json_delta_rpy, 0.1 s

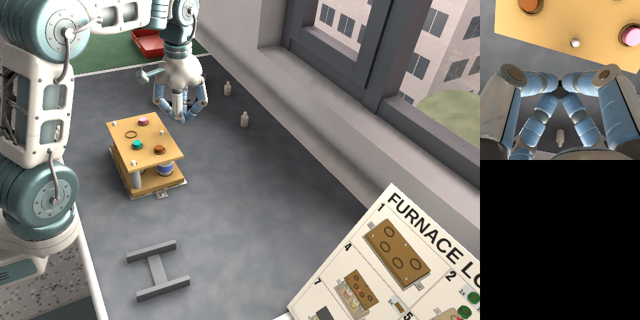R 525 74 136, 1 0 -100, 48 88 1, 14, tips 0 -16 156, 17 0 156, 0 17 156, -17 0 156. Base. Camera 245 -673 667, 40 65 -64, 88 -48 6

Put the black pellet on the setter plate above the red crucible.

{"arm": {"position": {"x": -25.6, "y": 4.6, "z": 0.0}, "grip": 0.00}}
